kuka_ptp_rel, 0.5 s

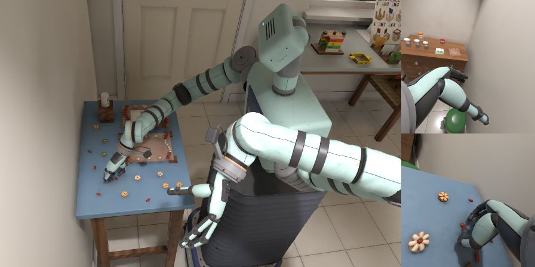R joints 50 25 -45 83 54 -70 37, 561 -36 6, 0 0 -100, 82 57 0, 10, tips 14 23 90, 15 56 91, 5 36 63. L joints 41 139 -8 127 -116 88 -40, 425 412 478, 83 -2 -55, 16 -95 28, 81, tips 13 10 103, 18 -89 104, 3 -89 105. Torso joints 214. Base. Camera 512 722 1023, -22 -67 -71, -98 17 13

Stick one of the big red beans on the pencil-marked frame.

R: PTP_REL {A1 -0.37, A2 -0.38, A3 -0.76, A4 -2.72, A5 0.40, A6 3.86, A7 -4.57}
L: PTP_REL {A1 -0.61, A2 -0.10, A3 0.39, A4 -0.27, A5 -0.07, A6 -0.05, A7 0.03}
